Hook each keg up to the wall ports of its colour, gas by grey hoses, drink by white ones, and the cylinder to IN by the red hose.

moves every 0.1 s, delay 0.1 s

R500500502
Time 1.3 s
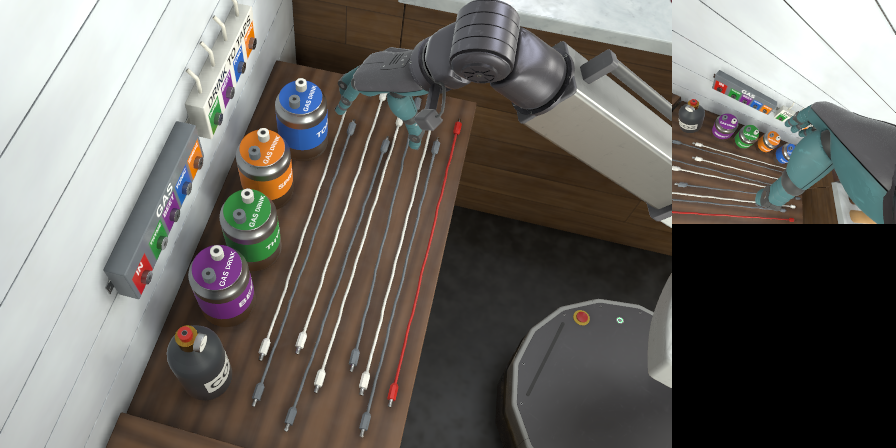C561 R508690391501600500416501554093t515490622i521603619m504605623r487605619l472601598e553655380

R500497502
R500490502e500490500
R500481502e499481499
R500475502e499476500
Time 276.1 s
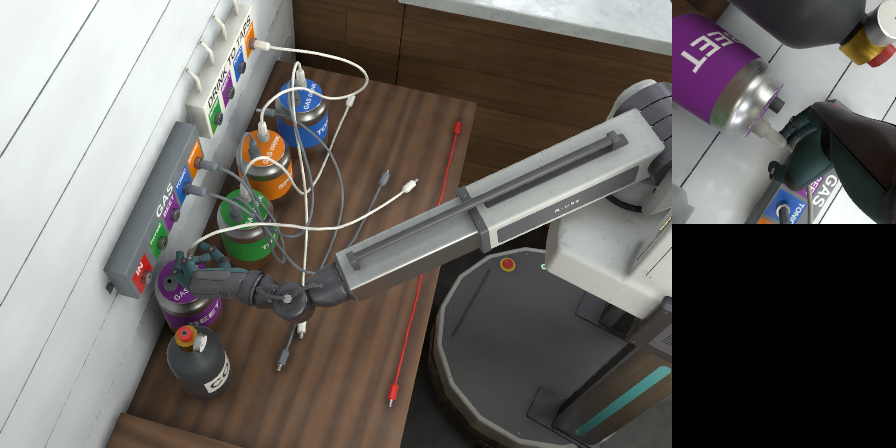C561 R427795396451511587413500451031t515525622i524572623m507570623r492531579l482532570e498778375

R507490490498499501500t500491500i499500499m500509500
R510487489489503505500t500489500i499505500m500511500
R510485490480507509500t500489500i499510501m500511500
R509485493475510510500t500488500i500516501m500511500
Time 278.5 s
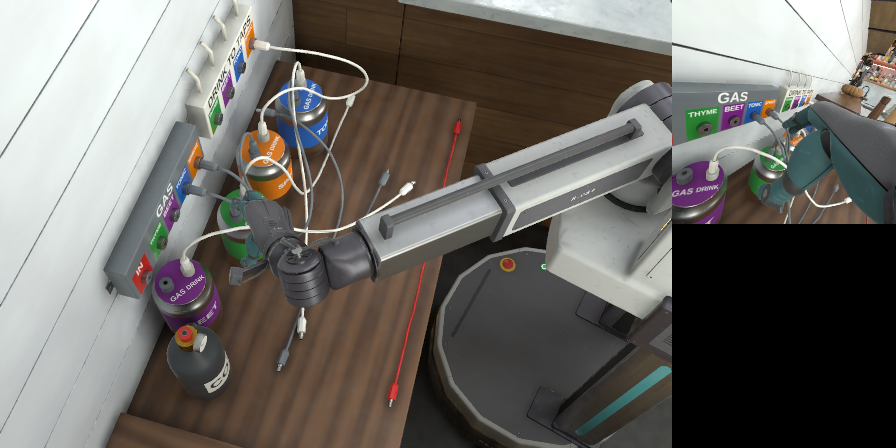C561 R456765391456587522497474597088t515496622i524598621m507599623r492531579l482532570e504729365

R512486506484523509500
R510488506487520507500
R508491505490515506500
R505495503495509503500
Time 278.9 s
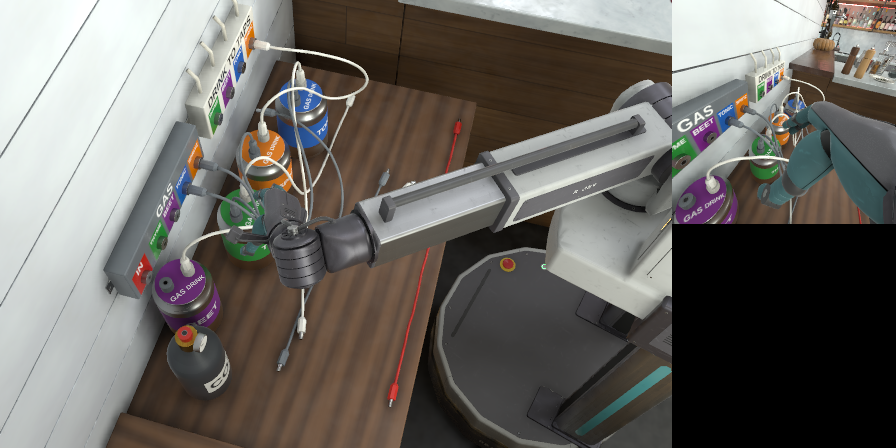C561 R460760393451585518526495596088t515496622i524598621m507599623r492531579l482532570e503722367

hold
hold
hold
hold
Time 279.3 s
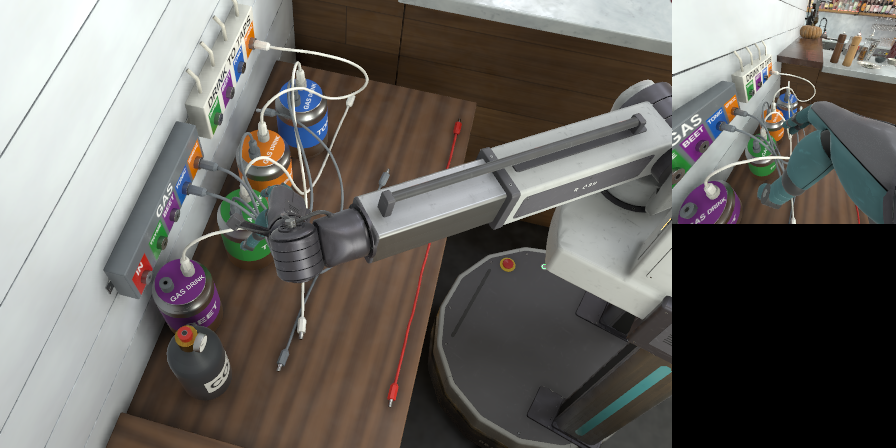C561 R461759393450585518534499594088t515496622i524598621m507599623r492531579l482532570e503720367

R499500502
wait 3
B499503500
B497510500
B494520500
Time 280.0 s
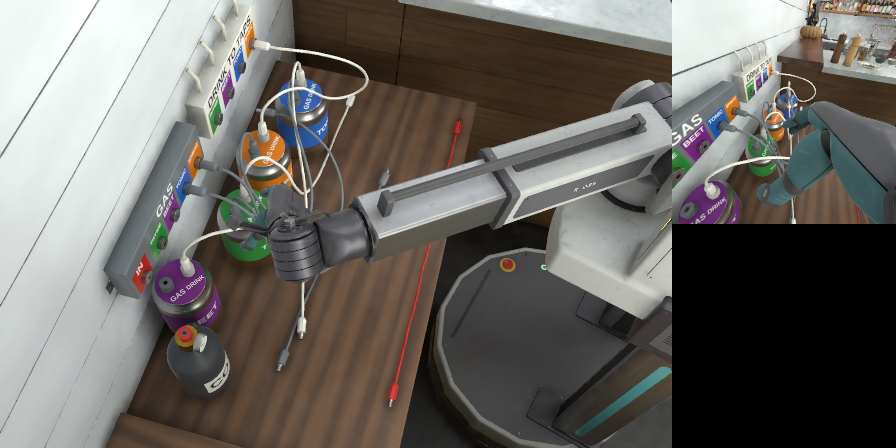C561 R461759393450585518534500594088t515496622i524598621m507599623r492531579l482532570e502720367

B490530500
B488537500
B486542500
B486542500
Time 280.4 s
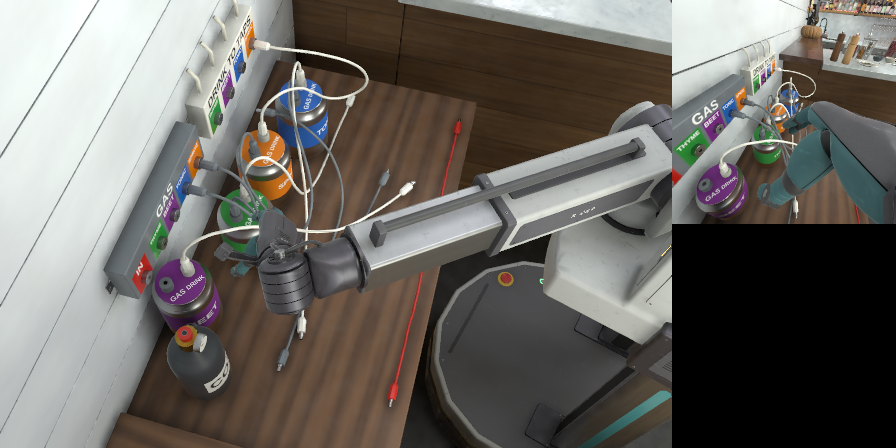C561 R457759376450585518534499594088t515496622i524598621m507599623r492531579l482532570e498721350

B487540500
B489535500
B491528500
B494518500
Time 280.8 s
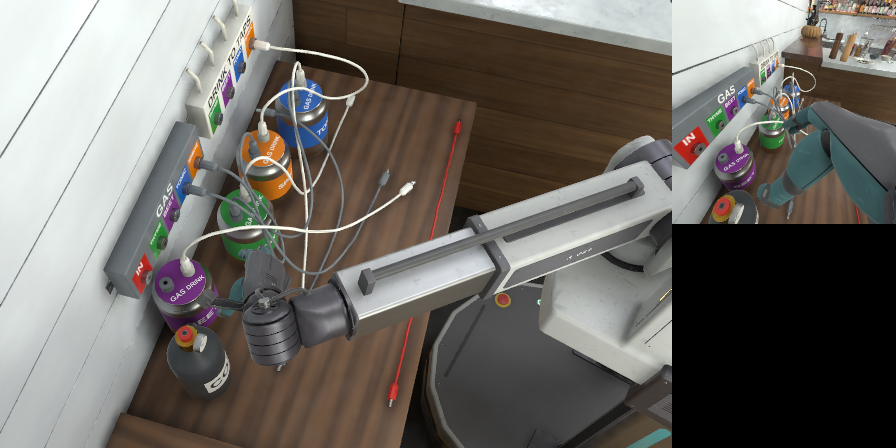C561 R453759361450585518534499594088t515496622i524598621m507599623r492531579l482532570e494720335

hold
hold
R499500503 B500500500
R497505503
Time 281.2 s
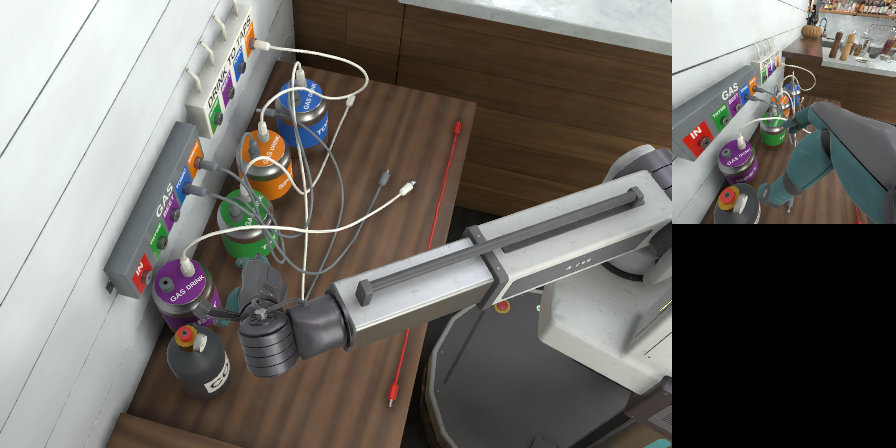C561 R452759360450585518534500594088t515496622i524598621m507599623r492531579l482532570e494720334

R494513506
R490525517501500499500
R485536526
R481546532500500499500
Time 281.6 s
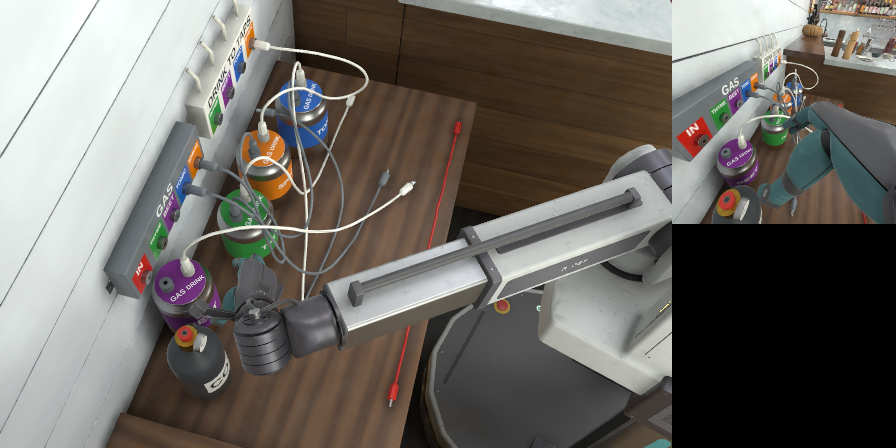C561 R448769366451585519534498594088t515496622i524598621m507599623r492531579l482532570e490729338

R479550534500500499500
R477552535500500499500
R475549535
R471536530499500500500
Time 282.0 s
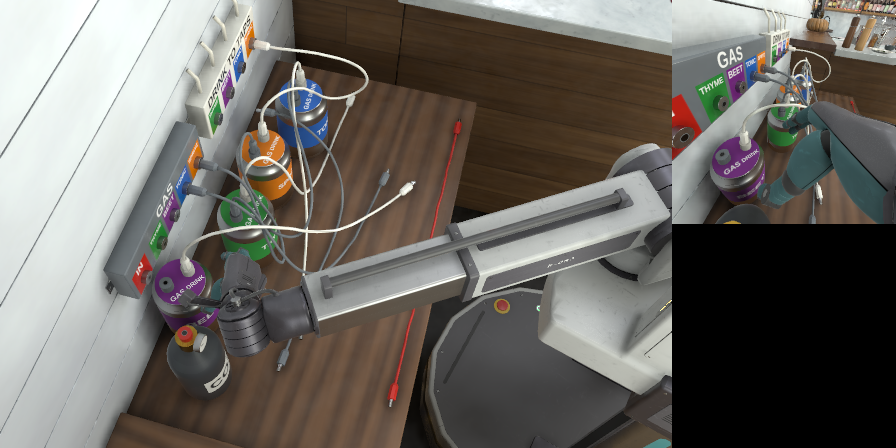C561 R439790380452586519534498594088t515496622i524598621m507599623r492531579l482532570e481748350

R468520523499500502500
R473509516499500502500
R483504510
R493501504499499501500
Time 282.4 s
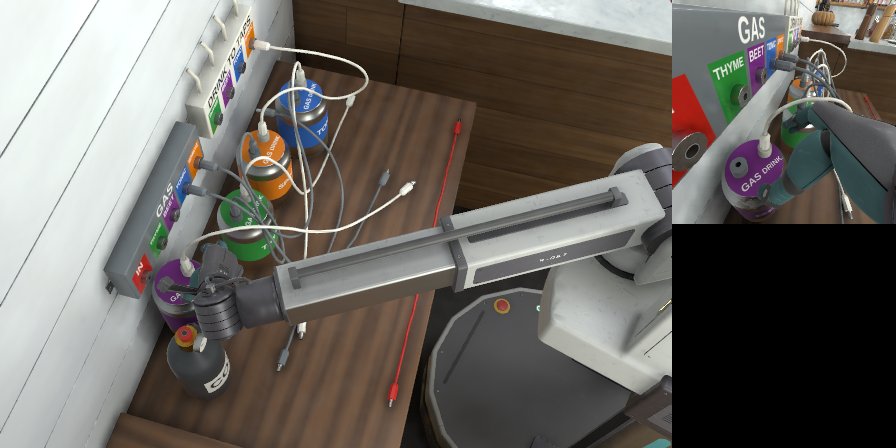C561 R428797387451585518534500594088t515496622i524598621m507599623r492531579l482532570e471753356

R498500502
hold
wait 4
R501499500
hold
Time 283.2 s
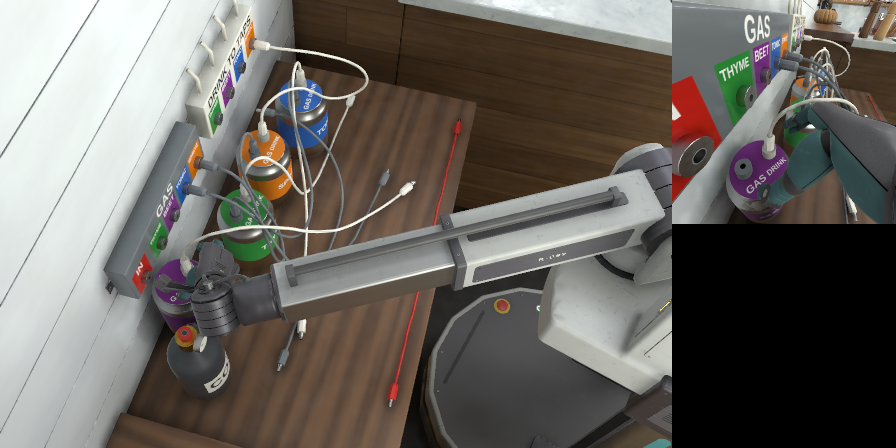C561 R428797387450585517533500594088t515496622i524598621m507599623r492531579l482532570e471753357

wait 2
Rm500499500
Rt500499500i498502499m499486500
Rt500497500i495504499m498466493
Rt500495500i493504498m499447474
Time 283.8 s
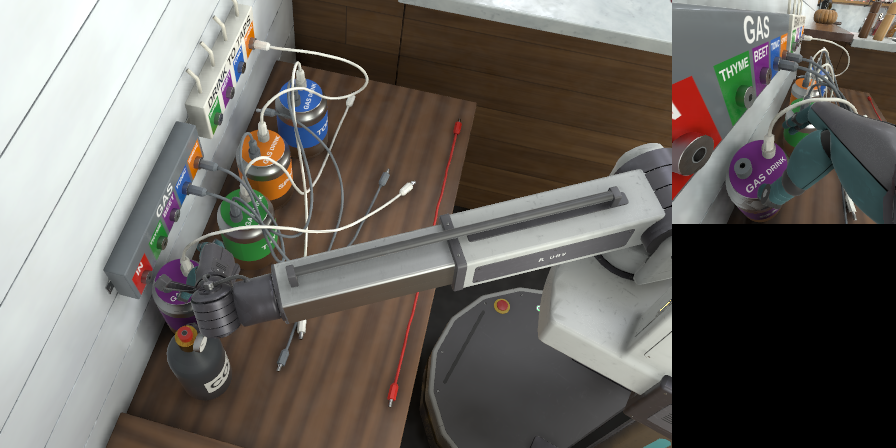C561 R428796387450585517533500594085t515495622i522599620m506591623r492531579l482532570e471753356

Rt500495500i494503498m500454468
Rm501475477
hold
Rm501496493
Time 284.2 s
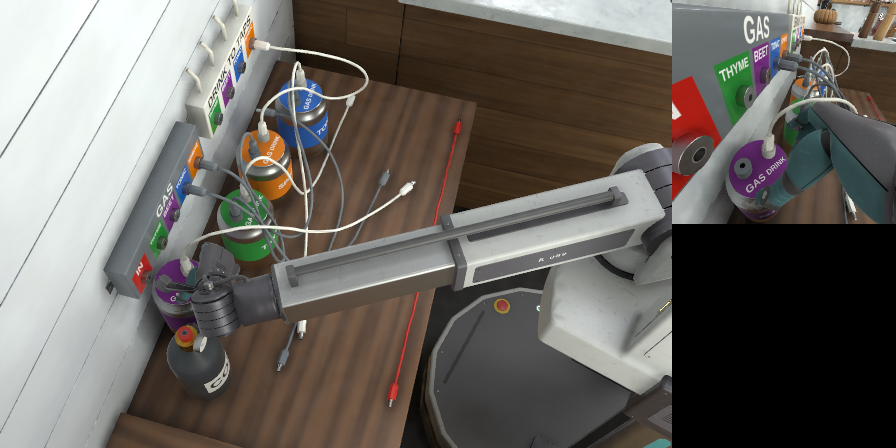C561 R428796387450585517533500594066t515490622i516603619m506540593r492531579l482532570e471753356

hold
R503498501t500504500i500497501
R509495499t500505501i500496501m500499498r500500499
R519491494500496500500t500522502i500480504m500499496r500499497l501500498
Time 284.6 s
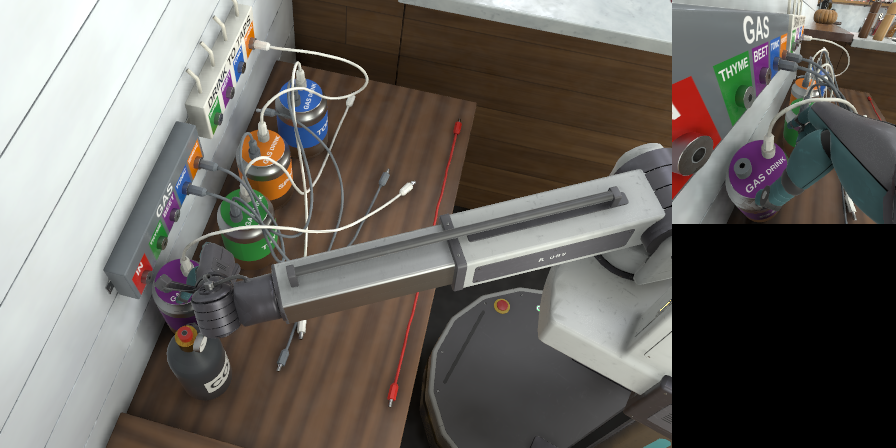C561 R429796387450585517533500594062t515492622i516602619m506536588r492531579l482532570e473752356

R530486489500491499500t500501499i500499500m500500499r500500499l500500501
R534486484500484496500t500508500i500494501m500500499r500500499l501500500
R530491480502477492500t500500498i500501500m500501502r500501501l500500502
R524496479503473489500t500499499i500501500
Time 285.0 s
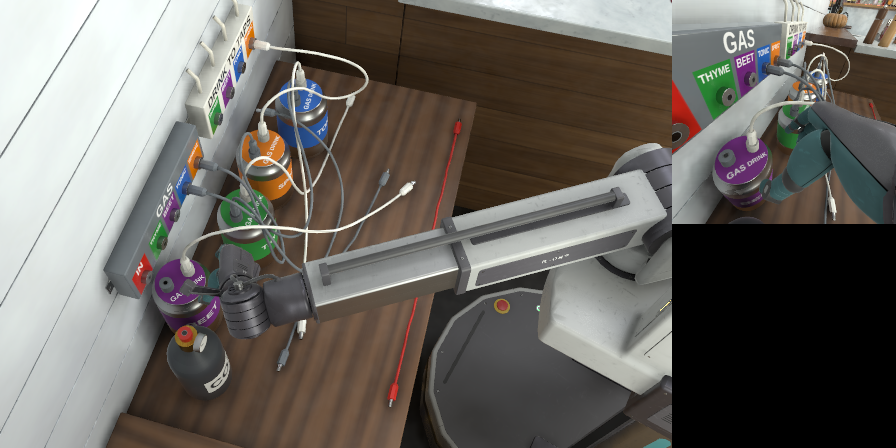C561 R441791380451587509516499599048t515501623i515593621m506536586r492531578l482532570e490747354

R519497480504473489500t500493499i500506499m500500501
R516496481505473490500t500492500i500507499
R513497482506472491500
R508498484507472491500
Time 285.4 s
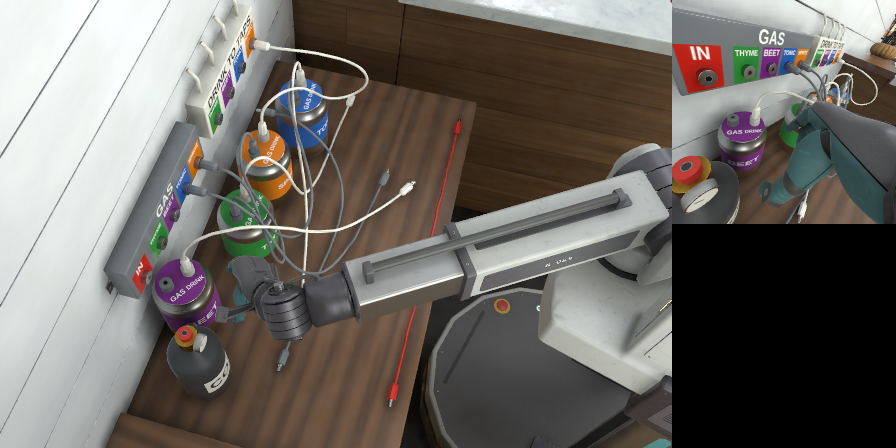C561 R449790372462593499481493598055t515497622i515597620m506536587r492532579l482532571e500745353

R501499486508472491500
R492500492509473492500
R484501502511474493500
R479502508512474493500
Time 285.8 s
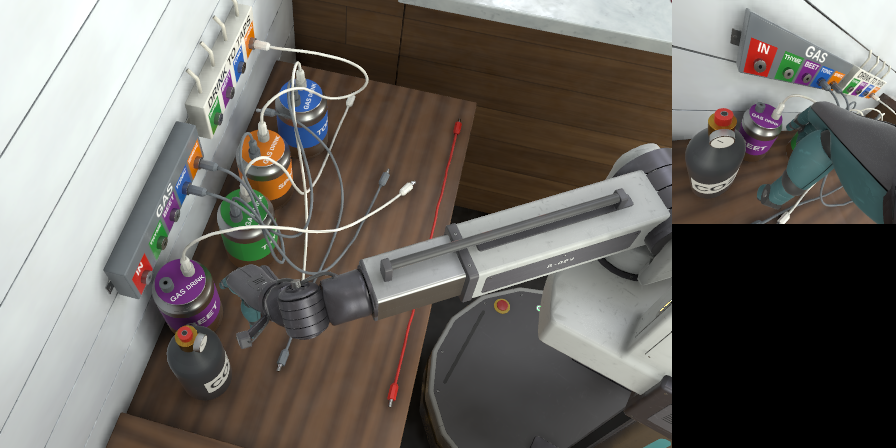C561 R449790366477597498438487578058t515495622i515599620m506536587r492532579l482532571e504744355

R479502510513474494500
R481502510514474495500
R482502510515475495500
R483502510516476496500
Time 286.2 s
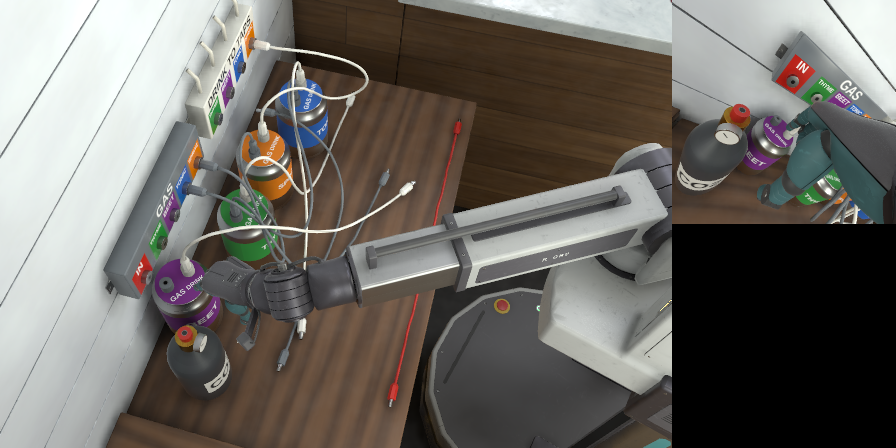C561 R441791369485598511413481545058t515495622i515599620m506536587r492532579l482532571e498745362

R484502510517476497500
R485502509517476498500
R486502509517476499500
R487503509518476500500
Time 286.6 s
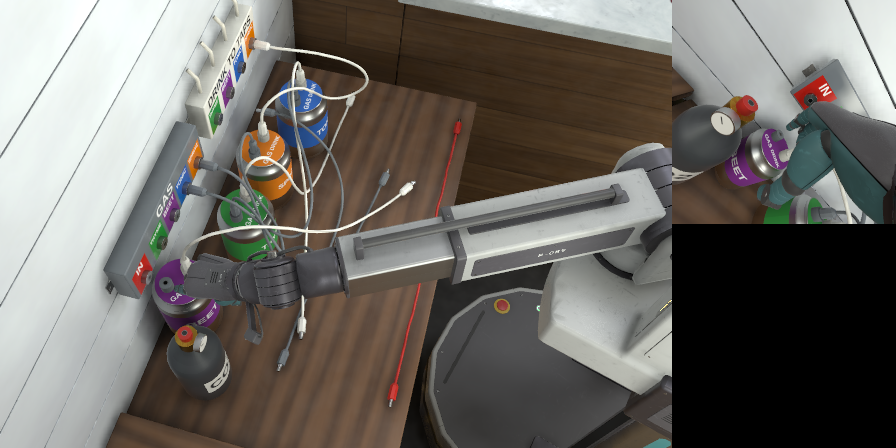C561 R434791374482594529402479507058t515495622i515599620m506536587r492532579l482532571e495747366

R487503509519477500500
R488504509520478500500
R490506509521478501500
R492509509521479501500
